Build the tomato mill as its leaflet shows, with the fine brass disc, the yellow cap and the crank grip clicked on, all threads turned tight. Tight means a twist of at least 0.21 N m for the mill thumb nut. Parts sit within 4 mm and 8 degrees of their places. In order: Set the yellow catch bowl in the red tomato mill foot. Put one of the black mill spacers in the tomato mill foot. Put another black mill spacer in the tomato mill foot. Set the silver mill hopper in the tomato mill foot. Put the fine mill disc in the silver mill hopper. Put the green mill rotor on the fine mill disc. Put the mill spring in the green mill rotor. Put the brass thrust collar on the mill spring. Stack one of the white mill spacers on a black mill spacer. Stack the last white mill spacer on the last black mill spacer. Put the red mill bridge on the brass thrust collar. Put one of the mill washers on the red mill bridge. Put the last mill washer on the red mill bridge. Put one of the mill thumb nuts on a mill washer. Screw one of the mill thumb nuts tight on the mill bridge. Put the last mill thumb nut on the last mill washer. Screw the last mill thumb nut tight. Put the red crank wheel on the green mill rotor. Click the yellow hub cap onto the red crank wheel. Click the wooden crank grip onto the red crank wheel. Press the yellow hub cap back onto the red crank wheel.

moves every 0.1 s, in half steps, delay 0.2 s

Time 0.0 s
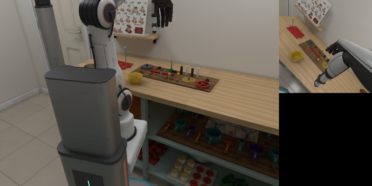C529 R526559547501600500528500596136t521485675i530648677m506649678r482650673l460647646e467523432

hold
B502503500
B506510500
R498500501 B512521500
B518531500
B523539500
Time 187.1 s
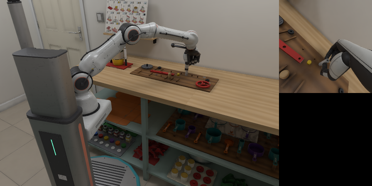C529 R585645601501600499535500593004t524547654i526582656m509562604r486557593l470555583e486562526

Rm500500496r500500496
Rm500500496r500501496l500501497
Rt500505498m500500496r500501496l500501497
R499494498
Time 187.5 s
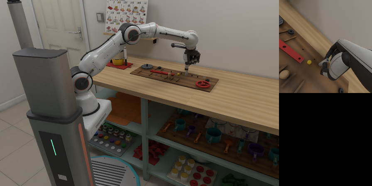C529 R585645601501600499535500593002t525548654i526581656m509562597r486557587l470557578e486562526

R499478498m500500496r499501496l500501497
R495462498
R480456504m500501497r499501497l500501497
R460462513
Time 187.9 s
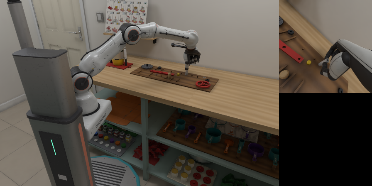C529 R586644601500600499535500593002t525548654i526581657m509562593r486558583l470558575e486561526

R433462522m500502498r500502499
R415462525
R402462530
R398464532r499502499
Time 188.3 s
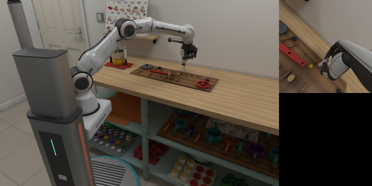C529 R578636604501600500536500593003t525548654i526581657m509563590r486559580l469559572e480554525

R397466533
R398468532
R398468532
R395468534
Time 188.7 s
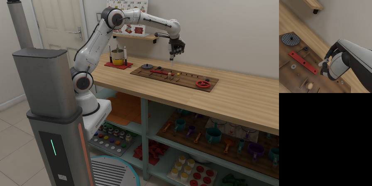C529 R557628611501600500536500593003t525548654i526581657m509564589r485561580l469559572e465540524

R397470533
R399470534
R400470536499500503500
R397470539
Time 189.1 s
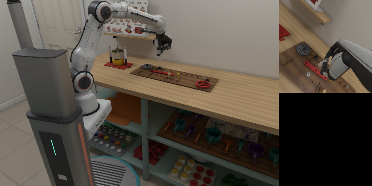C529 R534622618501600500536500593003t525548654i526581657m509564589r485561580l469559572e451532521

R398472541
R400474540
R400474542
R399472545
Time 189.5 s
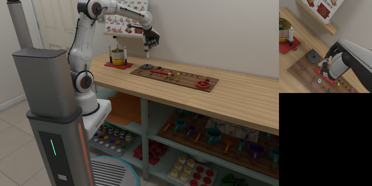C529 R513617627501600499536500593003t525548654i526581657m509564589r485561580l469559572e440528519

R404474545500500500500
R405476547
R404474551
R407474552501500502500
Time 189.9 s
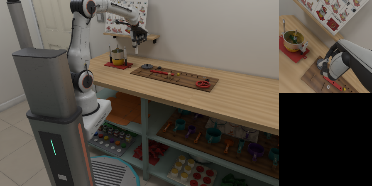C529 R492611636501600499536500593003t525548654i526581657m509564589r485561580l469559572e433526517

R408476554
R409478556
R413478561
R415480562
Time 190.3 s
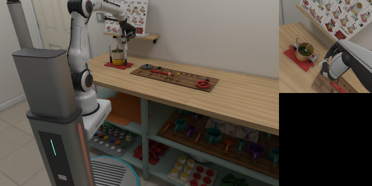C529 R472606648501600499536500593003t525548654i526581657m509564589r485561580l469559572e429527520

R416480568
R421482570
R426484572
R434488569
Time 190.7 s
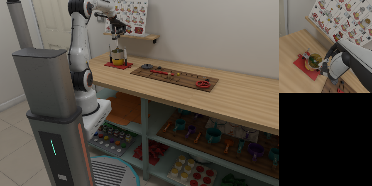C529 R453602662501600499536500593003t525548654i526581657m509564589r485561580l469559572e426530530

R451494558
R470500541
R487502521
hold
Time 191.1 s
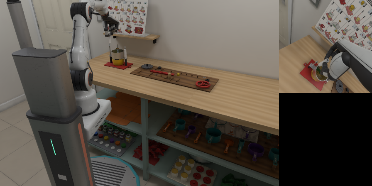C529 R439600678501600499536500593003t525548654i526581657m509564589r485561580l469559572e423537543

hold
hold
hold
hold
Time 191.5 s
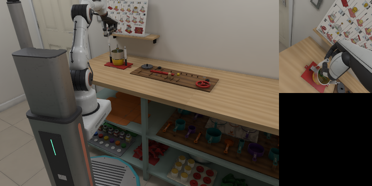C529 R437600681501600500536500593003t525548654i526581657m509564589r485561580l469559572e423538545

R501498497500502500500
hold
hold
hold
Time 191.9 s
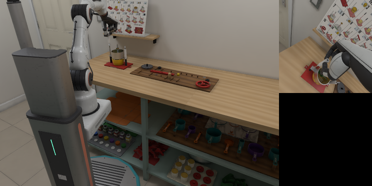C529 R437600681501600500537500593003t525548654i526581657m509564589r485561580l469559572e423538545

hold
hold
R505496496
hold
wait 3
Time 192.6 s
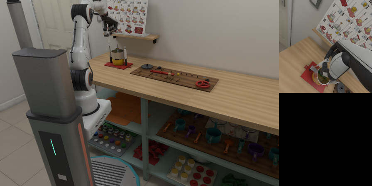C529 R438600681501600500537500593003t525548654i526581657m509564589r485561580l469559572e423538545

R501502497502500499500
R501504497
R501504497504500498500
R501502497504500498500
R501502497504500498500
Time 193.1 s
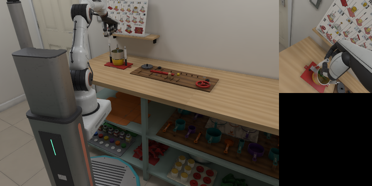C529 R438601681501600501537499593003t525548654i526581657m509564589r485561580l469559572e423538545

R501502497504500498500
R501504497
R501504497502500499500
R501508497
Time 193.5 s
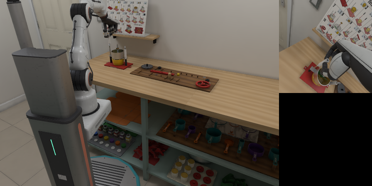C529 R438602681503600503537496593003t525548654i526581657m509564589r485561580l469559572e422537543

R500508496
hold
hold
hold
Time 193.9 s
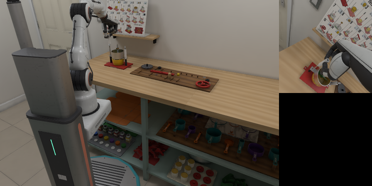C529 R438603681503600504537495593003t525548654i526581656m509564589r485561580l469559572e422537543

R502504499
R503502501
R500502500
hold
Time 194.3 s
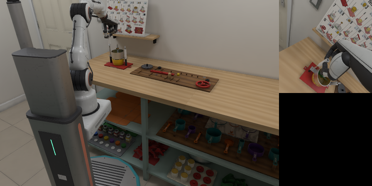C529 R438603681503600504537495593003t525548653i526581656m509564589r485561580l469559572e422537543

R498502494
hold
R500502494
R501502493
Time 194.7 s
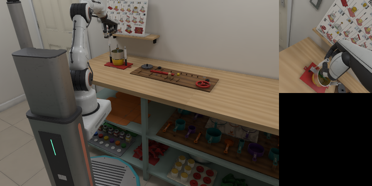C529 R437603681503600504537495593003t525548653i526581656m509564589r485561580l469559572e422537543

R504502494
R505502496
R506500498
R504498500
